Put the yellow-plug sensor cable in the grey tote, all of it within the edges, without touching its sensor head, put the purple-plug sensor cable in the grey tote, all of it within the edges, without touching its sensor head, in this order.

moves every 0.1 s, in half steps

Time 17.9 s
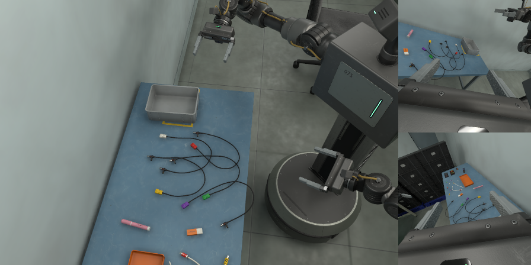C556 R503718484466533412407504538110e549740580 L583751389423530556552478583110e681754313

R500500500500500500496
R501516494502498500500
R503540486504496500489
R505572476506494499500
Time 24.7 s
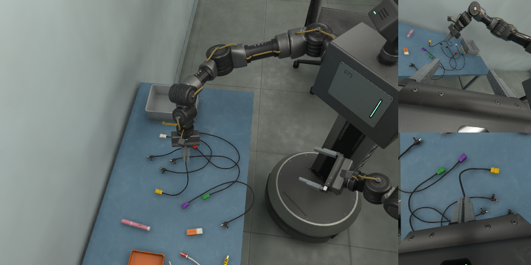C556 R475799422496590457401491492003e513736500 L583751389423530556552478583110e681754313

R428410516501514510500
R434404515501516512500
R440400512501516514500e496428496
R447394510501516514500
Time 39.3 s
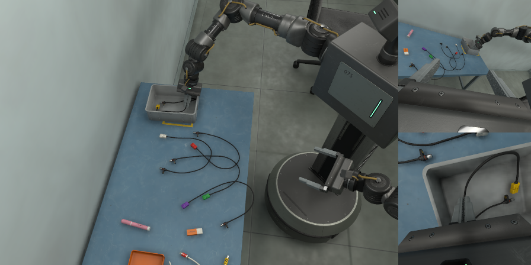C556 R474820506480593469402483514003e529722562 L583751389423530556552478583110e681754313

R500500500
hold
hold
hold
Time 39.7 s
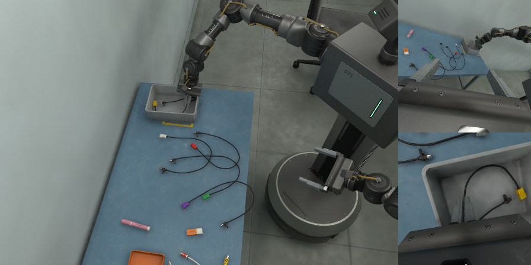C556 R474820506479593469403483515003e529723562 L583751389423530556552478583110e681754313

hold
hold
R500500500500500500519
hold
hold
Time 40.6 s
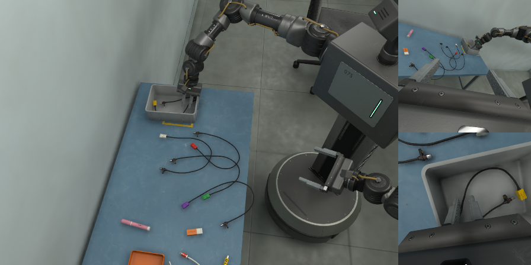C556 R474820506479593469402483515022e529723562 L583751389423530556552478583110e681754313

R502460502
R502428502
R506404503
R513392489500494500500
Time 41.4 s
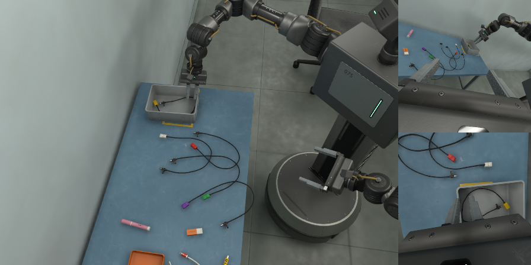C556 R483791493488593466401486498022e531715565 L583751389423530556552478583110e681754313

R564498394501462492500
R563502396501462492500e461478435
R563504396499464492500
R561502396499464494500
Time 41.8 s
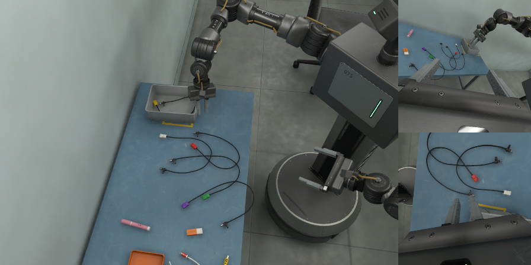C556 R496792472501594465404491472022e523712551 L583751389423530556552478583110e681754313

R563504396499464492500
R563506396499464492500
R561508398501466494500
R561510400501466494500
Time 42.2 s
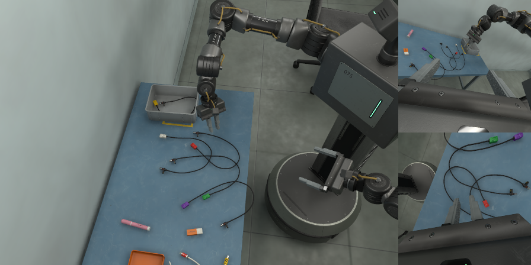C556 R508793451514593467414495449022e516711533 L583751389423530556551478583110e681754313

R561516400499468494500e479496397
R559524402499472494500e483504398
R557530403499474494500
R556536405498478496500
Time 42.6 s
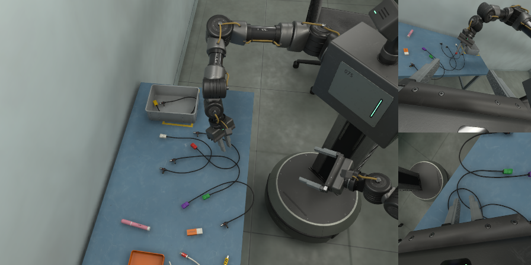C556 R520798430525592471426499433022e512712511 L583751389423530556551478583110e681754313

R554544411500480496500
R551548419500484498500
R548554429498486498500
R540558444498492498500
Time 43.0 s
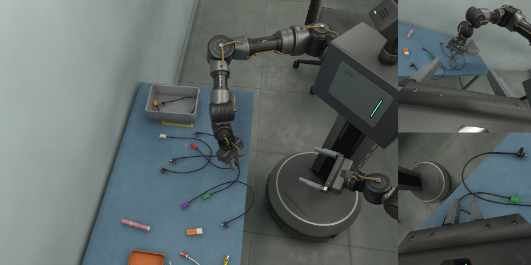C556 R530809414530592474434500425022e513719492 L583751389423530556551478583110e681754313

R532564459
R525564472500498500500
R520558482
R515540490
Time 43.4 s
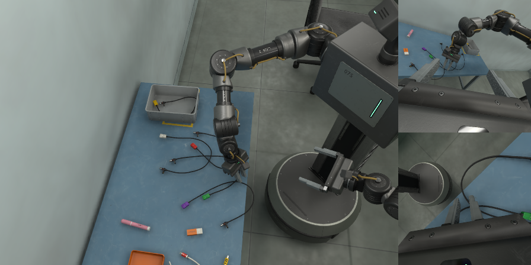C556 R535821409531592475435501424022e515728482 L583751389423530556551478583110e681754313

R507520495
hold
hold
hold
R504510498
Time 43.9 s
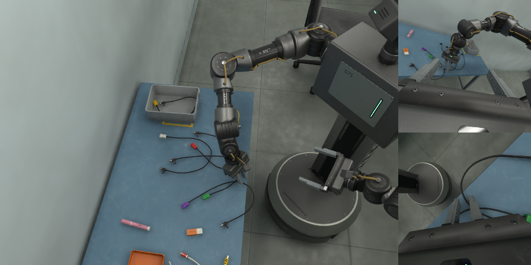C556 R536823408531592474435500424022e516729482 L583751389423530556552478583110e681754313

R506520497
R508526497
R508522497
R506518497
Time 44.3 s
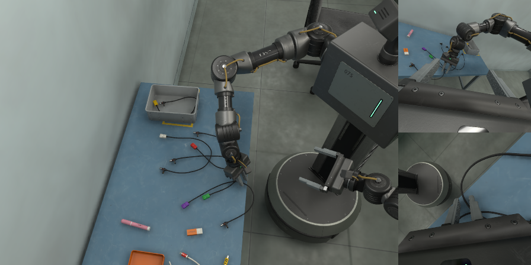C556 R537827408531592475435501424022e516733480 L583751389423530556552478583110e681754313

R505514494
R502510496
hold
hold
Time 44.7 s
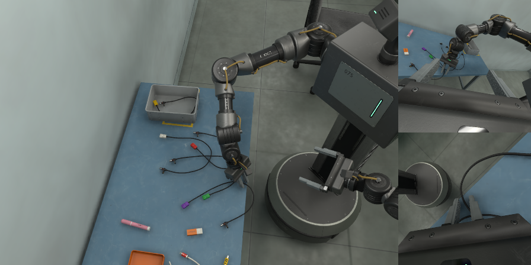C556 R538829407530592474435500424021e517734479 L584750389423530556552478583110e681754313

R502502500500500500479
hold
hold
hold
hold
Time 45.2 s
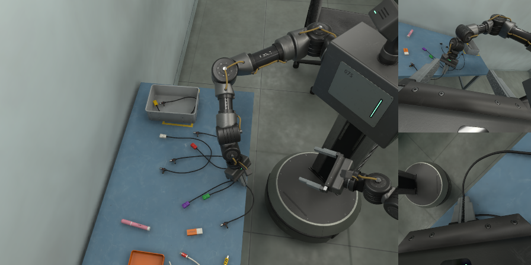C556 R538829407530592474435500424003e517734479 L583751389423530556552478583110e681754313

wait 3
R502482502
R500458500500500500500
R491430491498506504500
R486416484497514506500
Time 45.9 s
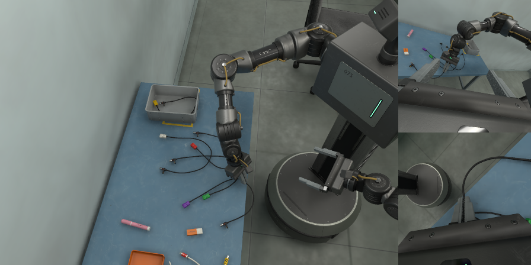C556 R537821406529592473434499425003e516729481 L583751389423530556552478583110e681754313

R478406480497518506500e493436509
R471402473497522508500
R459402468495524510500
R452406463495526510500
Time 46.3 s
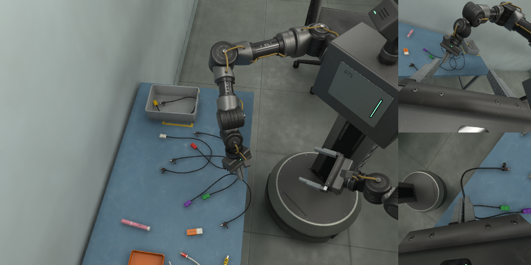C556 R531802401519592467424493436003e515717482 L583751389423530556552478583110e681754313

R440414459495526510500
R432420455495526512500
R424430454495526512500
R420432453495524512500
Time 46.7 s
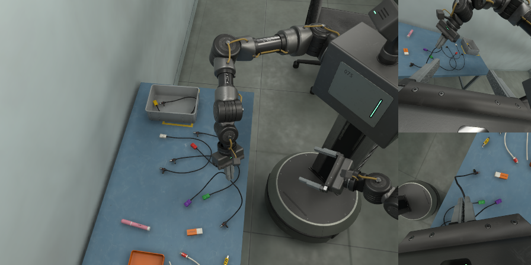C556 R518785392506592461414485451003e517707479 L583751389423530556552478583110e681754313

R420432457495526510500
R422426462495526512500
R426420474497526512500
R433412485495524512500
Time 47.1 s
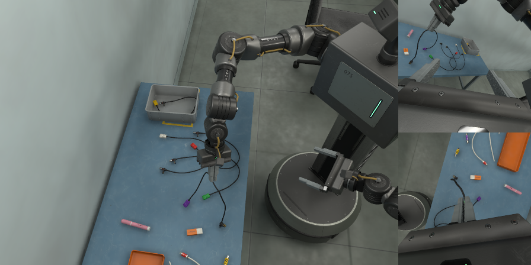C556 R502770385493591459408478468003e520699473 L583751389423530556551478583110e681754313

R442406500495524512500
R447402510495524510500
R452398519497524510500
R457400524497522510500
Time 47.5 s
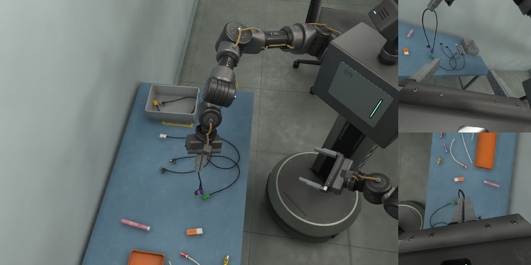C556 R490750386479588458406471485003e523689474 L583751389423530556552478583110e681754313

R461406524497520508500
R465416522497518508500
R472434517497514506500
R481454512498510504500
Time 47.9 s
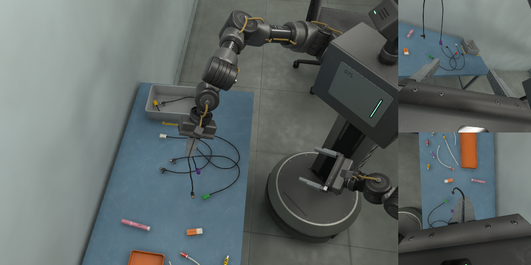C556 R483733391470586460406466497003e527680475 L583751389423530556552478583110e681754313

R489474505
R496490502500502502500
hold
hold
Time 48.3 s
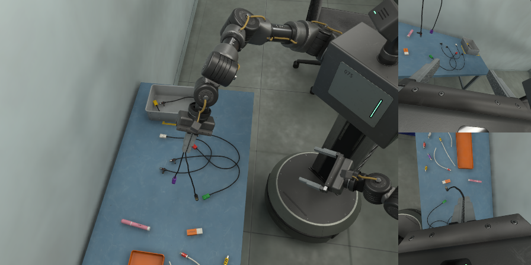C556 R482730391468586460406465500003e527678475 L583751389423530556552478583110e681754313

hold
hold
hold
R500500500
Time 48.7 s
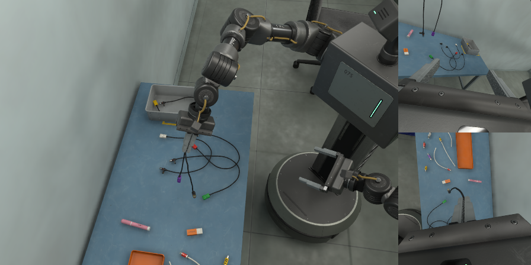C556 R482730391468586460406465500003e527678475 L583751389423530556552478583110e681754313

hold
hold
hold
hold
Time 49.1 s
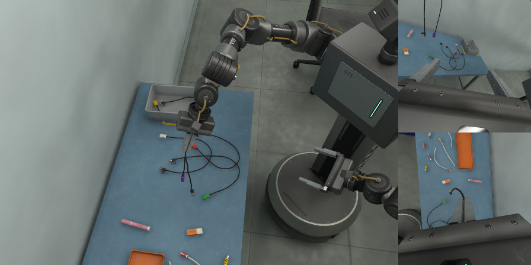C556 R482730391468586460406465500003e527678475 L583751389423530556552478583110e681754313

hold
hold
hold
hold
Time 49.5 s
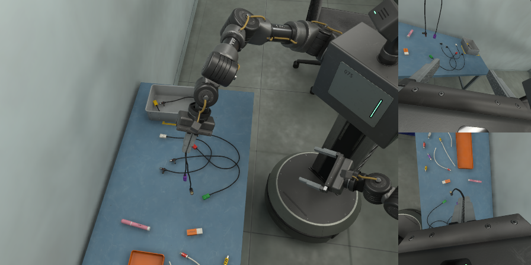C556 R482730391468586460406465500003e527678475 L583751389423530556552478583110e681754313

hold
hold
hold
hold
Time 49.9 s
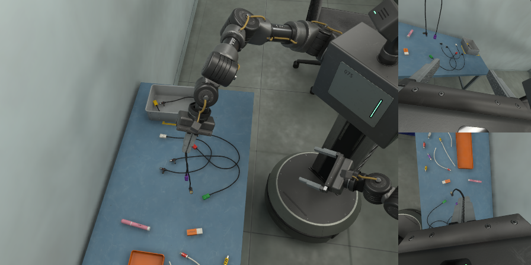C556 R482730391468586460406465500003e527678475 L583751389423530556552478583110e681754313

hold
hold
hold
hold
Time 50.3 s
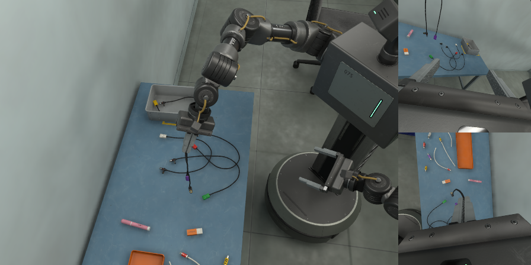C556 R482730391468586460406465500003e527678475 L583751389423530556552478583110e681754313

hold
hold
hold
hold
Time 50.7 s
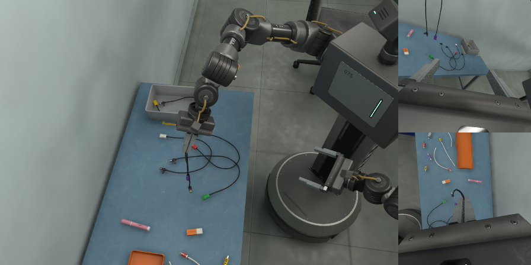C556 R482730391468586460406465500003e527678475 L583751389423530556552478583110e681754313

hold
hold
hold
R492500521500502500500
R483500544
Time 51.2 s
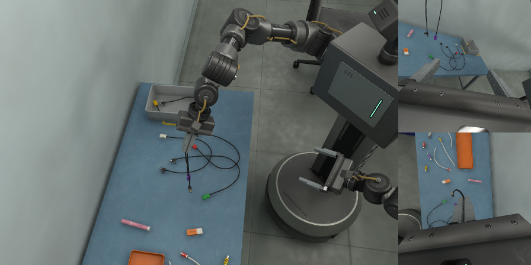C556 R481730393467586460406465500003e527678476 L583751389423530556552478583110e681754313

R474498572502504498500
R469498587502504498500
R466500595502504498500
R466500597502504500500e485498583
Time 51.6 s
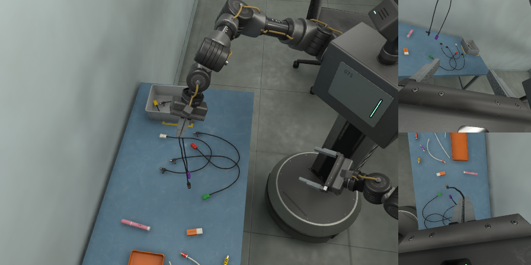C556 R475730409467586462406465502003e523679490 L583751389423530556552478583110e681754313

R465498599502504500500e491496584
R466498597502504498500
R465500599502506498500
R466500597502506498500
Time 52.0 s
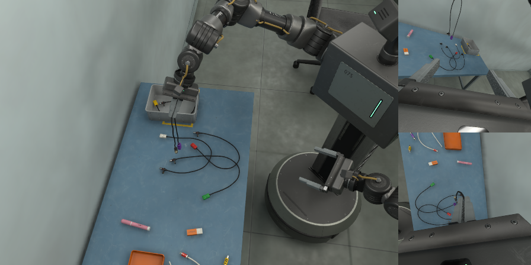C556 R468730429466587464406466505003e521679507 L583751389423530556552478583110e681754313

R464500597502504500500e505496567
R464498597502504500500e509492565
R466498597502506500500
R465498599502506498500
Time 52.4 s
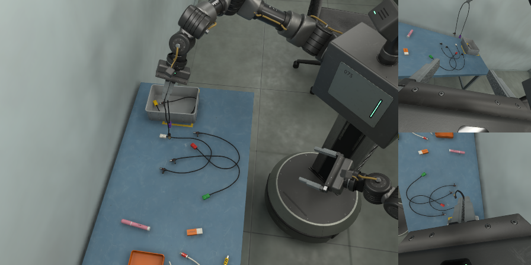C556 R461730449465587466406466508003e522679520 L583750389423530556552478583110e681754313

R465500599502506498500
R466500597
R466498597502504500500
R465498599502506500500
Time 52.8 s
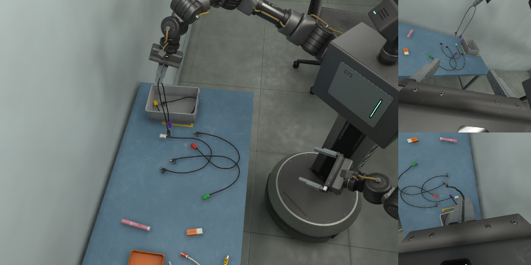C556 R454730469465588468406466510003e524681531 L583751389423530556552478583110e681754313

R466500597502506500500
R464498597502506500500
R464500597504504500500
R464500597504504498500
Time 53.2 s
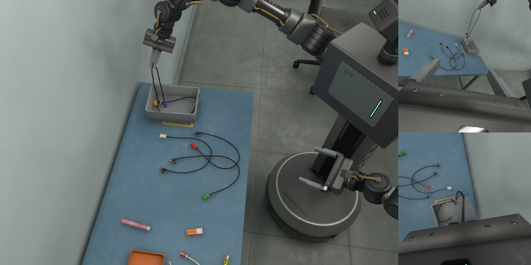C556 R447730489464588470407466513003e525682536 L583751389423530556552478583110e681754313

R466498595502506500500
R469498585502506500500
R476498570
R483498550502502500500
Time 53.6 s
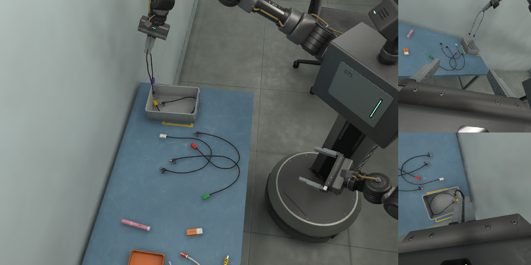C556 R441730507464589472407467516003e525682536 L583750389423530556552478583110e681754313

R489498527
hold
hold
hold
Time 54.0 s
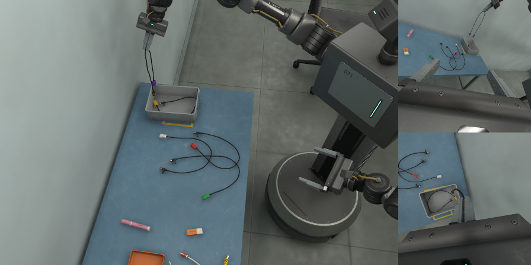C556 R439730511463589473407467516003e524682534 L583751389423530556552478583110e681754313

hold
hold
hold
hold
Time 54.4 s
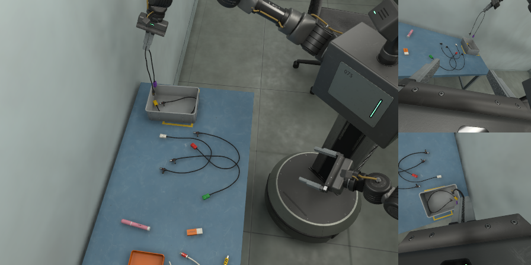C556 R439730510463589473407467516003e524682534 L583751389423530556552478583110e681754313

hold
hold
hold
hold
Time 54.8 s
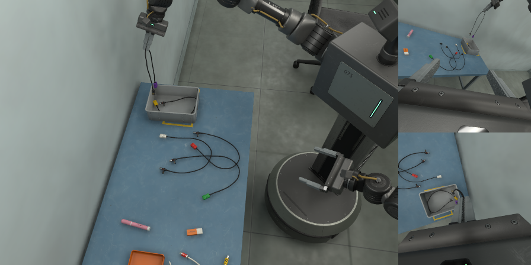C556 R439729510463589473407467516003e524682534 L583751389423530556552478583110e681754313

hold
hold
hold
hold
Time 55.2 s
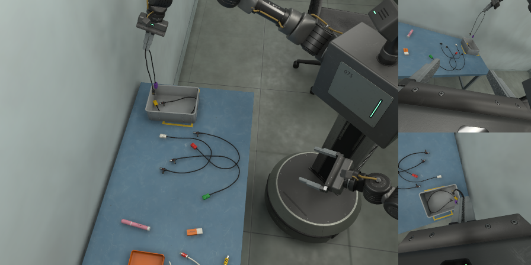C556 R439729510463589473407467516003e524682534 L583751389423530556552478583110e681754313

hold
hold
hold
hold
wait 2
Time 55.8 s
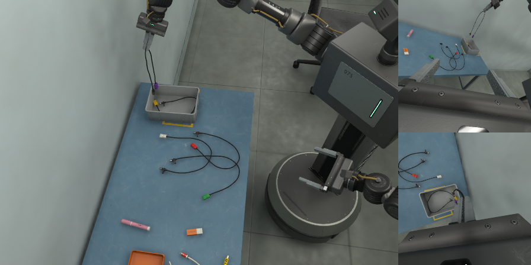C556 R439729510463589473407467516003e524682534 L583751389423530556552478583110e681754313

R502504500
R502524500
R500548500
R500574502
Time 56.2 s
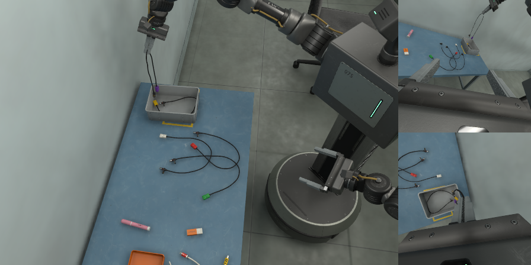C556 R439736510463589473407467516003e524685538 L584751389423530556552478583110e681754313

R502592502
R508596501e503550551
R518592498e507544549
R539582496498500498500e512544554
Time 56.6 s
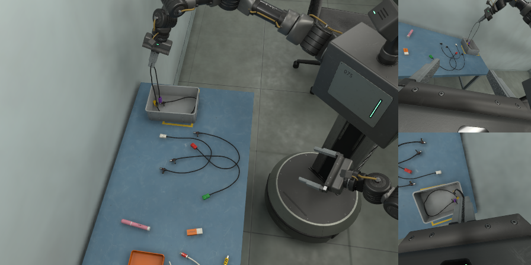C556 R442756510464589473407467516003e525695548 L583751389423530556552478583110e681754313

R557568494498500496500
R567560493499498494500
R571558493499498494500
R567562493497498492500
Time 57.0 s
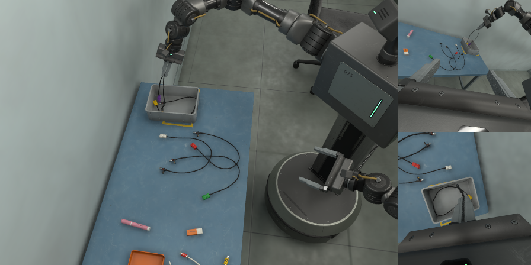C556 R455768509467590472406470516003e529703559 L583751389423530556552478583110e681754313

R563566493
R557570494499498494500
R555574496499498492500
R549578495499500492500
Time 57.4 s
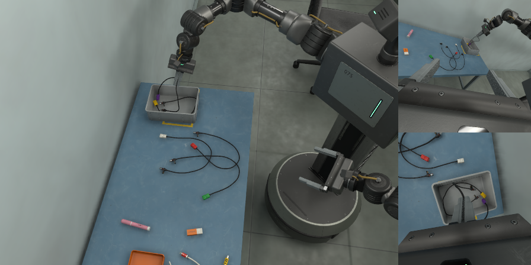C556 R467783507472592471404475515003e533711566 L583751389423530556552478583110e681754313

R541580494499500494500
R530582497499498494500
R524584499499498494500
R516582500498500496500
